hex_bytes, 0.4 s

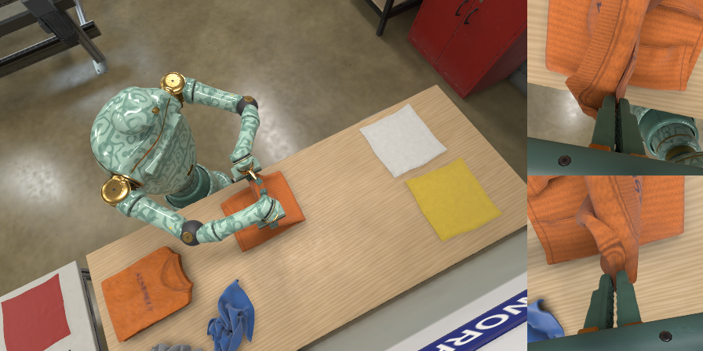R -78 1181 253, 0 100 -1, 90 0 44, 6. L -167 1180 444, 1 100 0, -90 1 -44, 4. Base. Camera 2189, -9 93 36, 100 9 0

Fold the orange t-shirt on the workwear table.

7FA839805800800800EF18017C9803800800800FE57DE7DC800
